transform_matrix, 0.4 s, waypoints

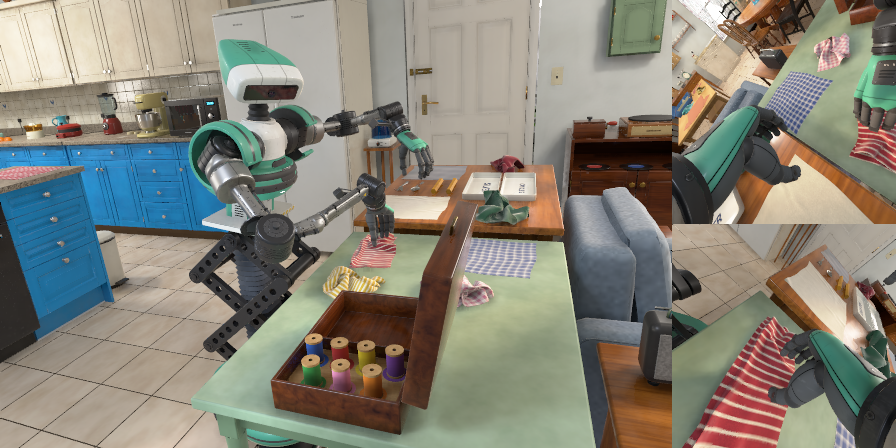R 396 38 46, 1 -2 -100, -12 99 -2, 56, tips 15 13 124, 21 82 125, 4 87 125, -12 83 122, -28 84 109. L 477 220 210, 0 0 -100, -87 50 0, 60, tips 15 -9 125, 21 -84 125, 4 -84 125, -12 -84 122, -28 -87 109. Base. Camera 812 -1269 564, -37 87 -32, 93 36 -9
right matrix: -0.993 -0.116 0.008 0.396 -0.116 0.993 -0.016 0.038 -0.006 -0.017 -1.000 0.046; gripper: 0.056; thumb: 0.015 0.013 0.124; index: 0.021 0.082 0.125; middle: 0.004 0.087 0.125; ring: -0.012 0.083 0.122; little: -0.028 0.084 0.109
left matrix: -0.500 -0.866 -0.004 0.477 -0.866 0.500 0.003 0.220 -0.001 0.005 -1.000 0.210; gripper: 0.060; thumb: 0.015 -0.009 0.125; index: 0.021 -0.084 0.125; middle: 0.004 -0.084 0.125; ring: -0.012 -0.084 0.122; little: -0.028 -0.087 0.109
base: 0.000 0.000 0.000

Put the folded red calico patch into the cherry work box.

right matrix: -0.993 -0.113 0.011 0.396 -0.114 0.993 -0.013 0.039 -0.009 -0.015 -1.000 0.022; thumb: 0.015 0.011 0.124; middle: 0.004 0.082 0.125
left ring: -0.012 -0.085 0.122
